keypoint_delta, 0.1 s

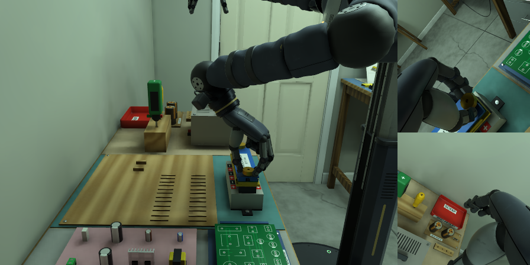R 34 -6 1183, 0 100 0, -100 0 7, 96, tips 15 -12 123, 21 106 124, 4 106 125, -13 107 122, -28 104 102. L 114 329 650, 1 100 0, -95 1 33, 20, tips 16 -29 125, 24 -64 125, 6 -64 125, -10 -43 56, -22 -42 51. Base. Camera 430, 0 35 94, 100 -1 0

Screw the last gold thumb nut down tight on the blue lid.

R501500499 L502501500491500481504501519t500503500i499497500m500497500r500500500l500500500 B500500500
